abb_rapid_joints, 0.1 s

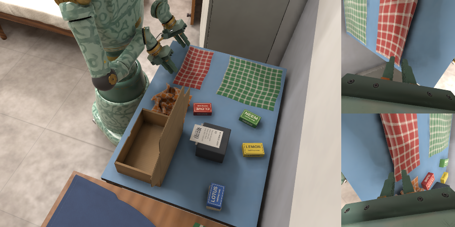R joints 26 24 -84 113 18 -107 28, 330 -56 44, 64 -1 -77, 77 1 64, 18. L joints 15 36 -71 121 11 -94 16, 330 130 44, 63 -1 -78, -78 -1 -63, 18. Torso joints 399. Base. Camera 638 -946 1063, -19 53 -83, 94 34 0
T_ROB_R: MoveAbsJ [25.6,23.8,-83.8,113.2,18.1,-106.9,28.3], vmax, fine, tool0;
T_ROB_R: g_MoveTo 18.3;
T_ROB_L: MoveAbsJ [15.0,36.4,-71.0,120.9,11.4,-93.6,15.9], vmax, fine, tool0;
T_ROB_L: g_MoveTo 18.3;
Set_torso [398.6];
Set_base [0.0,0.0,0.0];

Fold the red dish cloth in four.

T_ROB_R: MoveAbsJ [25.0,25.3,-80.6,117.3,23.9,-110.0,26.4], vmax, fine, tool0;
T_ROB_L: MoveAbsJ [13.7,34.9,-67.3,123.2,17.2,-98.4,17.2], vmax, fine, tool0;
Set_base [-0.1,0.1,0.0];
